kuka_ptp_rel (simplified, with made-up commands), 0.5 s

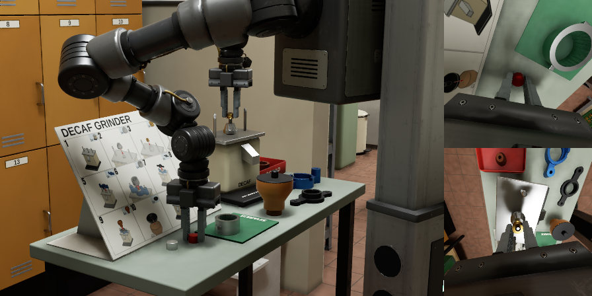R joints 103 4 -113 90 -68 13 54, 523 -44 229, -1 0 -100, -85 -53 0, 21. L joints 70 39 -124 128 -59 -40 114, 281 266 15, 0 0 -100, -85 -53 0, 24. Torso joints 792. Base. Camera -814 1095 510, 75 -62 -21, -64 -77 0

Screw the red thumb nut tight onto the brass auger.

R: PTP_REL {A1 -1.15, A2 -0.25, A3 -0.48, A4 -0.72, A5 0.47, A6 -0.86, A7 -0.41}
R: GRIP(14.8)
L: GRIP(14.0)
